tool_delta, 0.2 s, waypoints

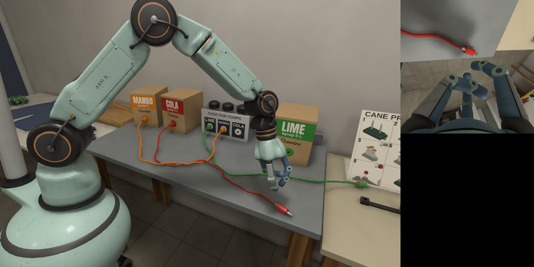R 223 434 519, 21 94 -26, 57 -34 -75, 25, tips 0 28 102, 15 8 146, -15 8 147. Base. Camera 532, -1 44 90, 100 2 0

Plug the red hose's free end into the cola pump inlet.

R501496507t500500500i500500500m499499500 B500500500
